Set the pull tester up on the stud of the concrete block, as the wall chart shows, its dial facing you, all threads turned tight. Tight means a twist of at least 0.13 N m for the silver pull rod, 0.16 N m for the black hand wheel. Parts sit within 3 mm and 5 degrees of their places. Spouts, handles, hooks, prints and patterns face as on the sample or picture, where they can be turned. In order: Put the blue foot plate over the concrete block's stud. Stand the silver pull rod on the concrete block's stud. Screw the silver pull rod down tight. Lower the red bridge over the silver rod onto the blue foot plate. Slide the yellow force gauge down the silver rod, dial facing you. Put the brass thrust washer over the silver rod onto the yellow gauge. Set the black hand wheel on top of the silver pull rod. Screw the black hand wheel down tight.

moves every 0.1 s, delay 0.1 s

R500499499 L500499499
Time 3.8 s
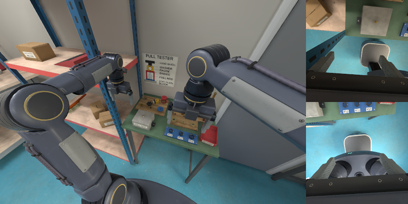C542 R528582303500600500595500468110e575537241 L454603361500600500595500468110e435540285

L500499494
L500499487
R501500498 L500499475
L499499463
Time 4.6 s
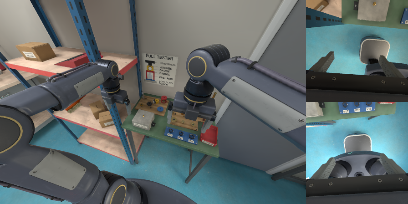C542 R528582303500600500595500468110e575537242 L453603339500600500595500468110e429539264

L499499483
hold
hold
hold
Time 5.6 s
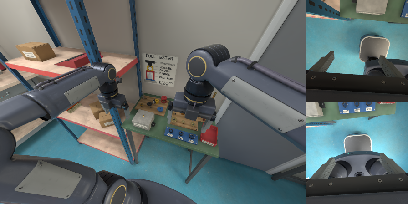C542 R528582303500600500595500468110e575537242 L453603334500600500595500468110e428539261

hold
B500500501
B502500507
B505501517
B509502529
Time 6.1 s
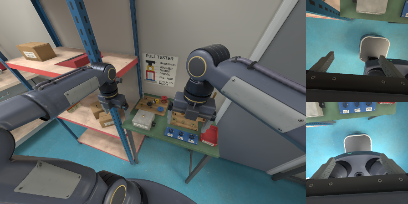C542 R528582303500600500595500468110e575537243 L453603334500600500595500468110e427539261

B513504541
B516504551
B518505561
B520505568
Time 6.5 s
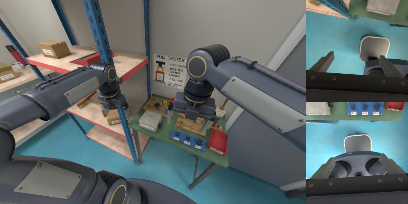C542 R528582303500600500595500468110e574537244 L453603334500600500595500468110e427539260

B523507575
B524507579
B525508583
B525507582
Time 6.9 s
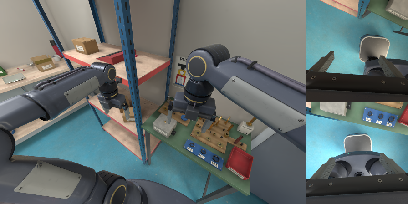C542 R528582303500600500595500468110e574537245 L453603334500600500595500468110e427539259

B525507582
B523507579
B522507576
B521506571
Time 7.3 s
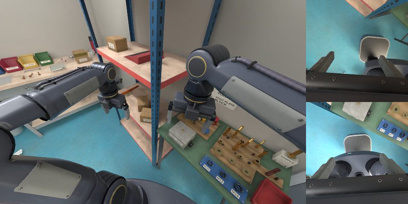C542 R528582303500600500595500468110e574537242 L453603334500600500595500468110e428539260

B519505561
B516504552
B512503540
B509502531
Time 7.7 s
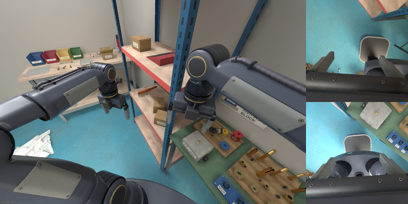C542 R528582303500600500595500468110e574537243 L453603334500600500595500468110e427539260

B505501518
hold
hold
R507504499500501500460 B500500500
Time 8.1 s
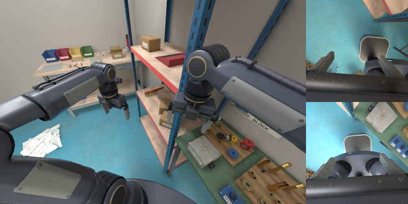C542 R528582303500600500595500468110e575537242 L453603334500600500595500468110e428539260

R514511500500502500460
R525520502500504500460
R533526503500506500500
R539530503500507500469
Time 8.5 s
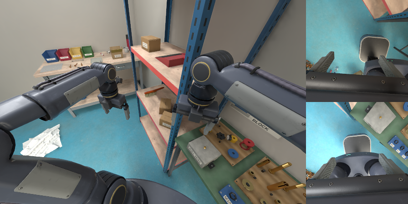C542 R537589304500600499593500463084e577537238 L453603334500600500595500468110e428539261

R542533503501507500500
R542534503501507500500
R544535504500507500500
R542533504500507500500
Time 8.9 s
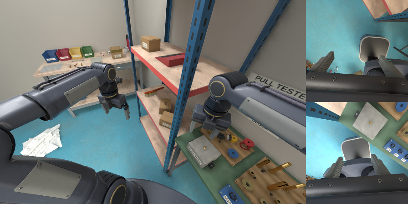C542 R552602306500600500589500455068e580538233 L453603334500600500595500468110e428539261

R543534504500507500500
R542533503500507499500
R542534503500507499500
R543534504501507500500
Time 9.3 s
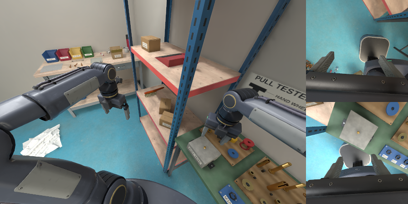C542 R570616308500600499584500446068e582539233 L453603334500600500595500468110e428539261

R542533504501507500500
R542533503500507500500
R543534503500507499500
R543534504500507499500
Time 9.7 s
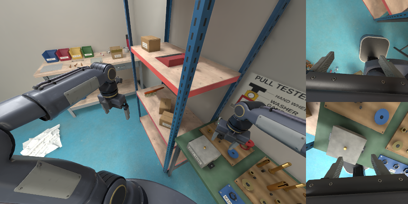C542 R587630310499600499578500438068e585540239 L453603334500600500595500468110e428539261

R542534504501507500500
R542534504501507500500
R542534504501507499500
R540532503500507499500
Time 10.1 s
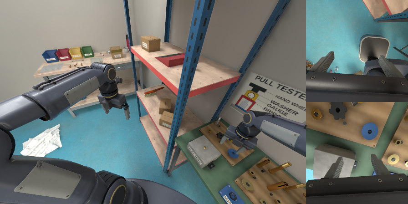C542 R607646312500600500571500429068e591545248 L453603334500600500595500468110e427539260

R537530503500507500500
R528522502500505500500
R519515502501503499500
R509506500
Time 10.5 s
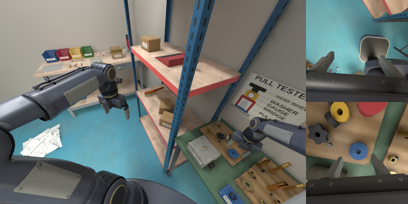C542 R619656313500600500565500424068e596550255 L453603334500600500595500468110e427539260

hold
R500499499500500500500
hold
hold
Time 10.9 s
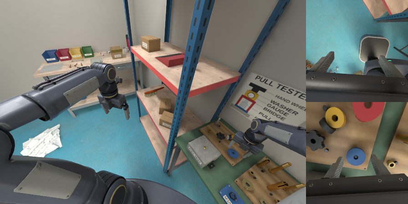C542 R620657313500600500565500424068e597551255 L453603334500600500595500468110e427539260

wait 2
R499499499
R499498499
hold
R499499499
hold
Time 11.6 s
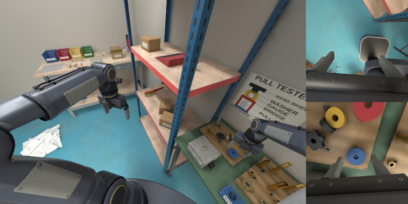C542 R620657313500600500565500424068e596550255 L453603334500600500595500468110e427539260

hold
R497504498
R495509498
R496513498
R498514499
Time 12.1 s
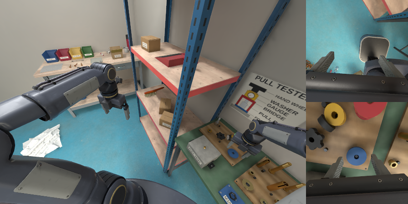C542 R618660313500600500565500424068e597551256 L453603334500600500595500468110e427539260

R499513498
R499509499
R499504499
hold
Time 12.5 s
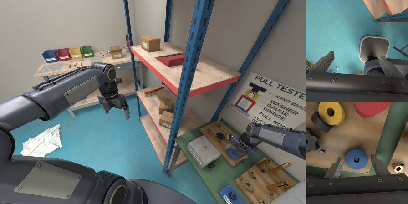C542 R618664313500600500565500424068e598553258 L453603334500600500595500468110e427539260

hold
R500499500500500500478
hold
hold
hold
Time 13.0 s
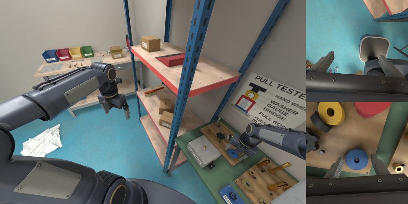C542 R618664313500600500565500424065e598553259 L453603334500600500595500468110e427539260

hold
hold
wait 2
R499491499
R498481499
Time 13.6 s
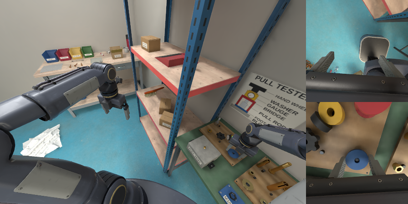C542 R618663313500600500565500424054e597552258 L453603334500600500595500468110e427539260

R493467501
R485460503
R472462506
R461471508
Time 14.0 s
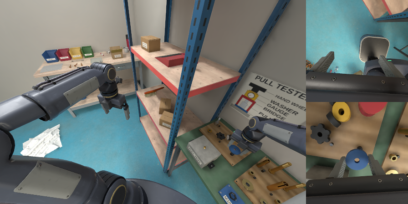C542 R612649314500600500565500424054e592547252 L453603334500600500595500468110e427539260

R452484510
R448493512
R446498512
R450499511
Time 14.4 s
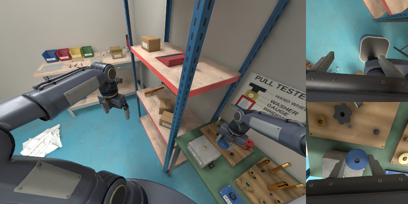C542 R592645319500600500565500424054e587544253 L453603334500600500595500468110e427539260

R461500507
R474500505
R487499502
hold
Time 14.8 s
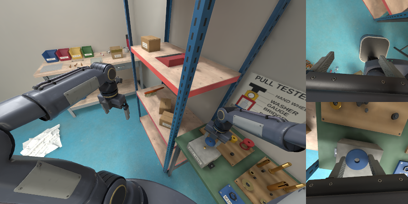C542 R580645322500600500565500424054e583544256 L453603334500600500595500468110e428539260

hold
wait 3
R501500499
hold
hold
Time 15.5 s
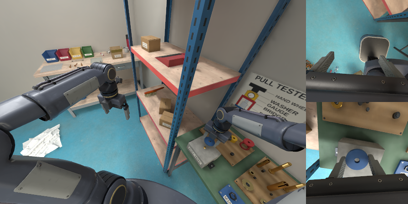C542 R580645322500600500565500424054e584544256 L453603334500600500595500468110e427539260

hold
R495499494
R489500489
R485502485
R485505485
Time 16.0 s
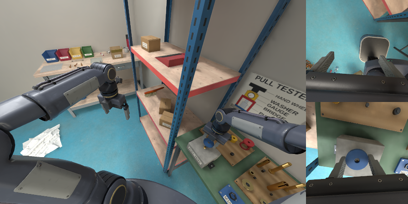C542 R576646318500600500565500424054e583543254 L453603334500600500595500468110e427539260

R489507490
R495508495
R499509498
R500510499
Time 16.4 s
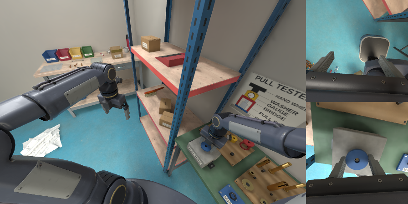C542 R574649316500600500565500424054e582543254 L453603334500600500595500468110e428539260

R500509499
R500508499
R500505499
hold
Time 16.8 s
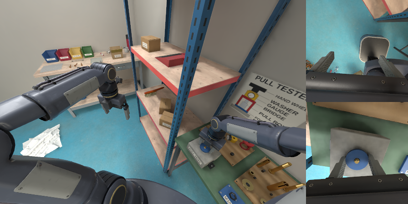C542 R573653316500600500565500424054e582544256 L453603334500600500595500468110e428539260

hold
R500499499
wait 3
R500500499500500500512
hold
hold
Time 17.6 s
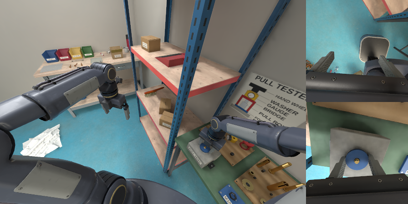C542 R573653316500600500565500424056e582544256 L453603334500600500595500468110e428539260

hold
hold
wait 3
R504494503
R510487508501499500463
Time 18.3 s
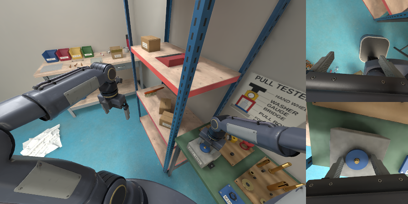C542 R574652316500600500565500424066e582544256 L453603334500600500595500468110e428539260

R520481518501496499500
R529479528502492498500
R535483537503488497500
R538489541503486497500
